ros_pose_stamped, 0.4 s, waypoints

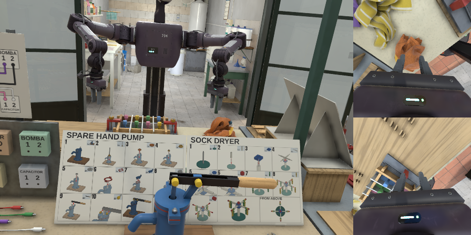R 484 -325 195, 0 0 -100, -71 -70 0, 36. L 485 322 195, 0 0 -100, -77 -64 0, 38. Base. Camera 1979 -73 664, -93 11 -34, 9 99 8
right_pose: {position: {x: 0.4840, y: -0.3253, z: 0.1949}, orientation: {x: 0.923, y: -0.385, z: 0.000, w: 0.002}}
right_gripper: {position: 0.0355}
left_pose: {position: {x: 0.4849, y: 0.3225, z: 0.1951}, orientation: {x: -0.904, y: 0.427, z: 0.000, w: 0.000}}
left_gripper: {position: 0.0380}
base: {forward: 0.0000, left: 0.0000, turn_left: 0.000}

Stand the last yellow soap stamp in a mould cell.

finished: true
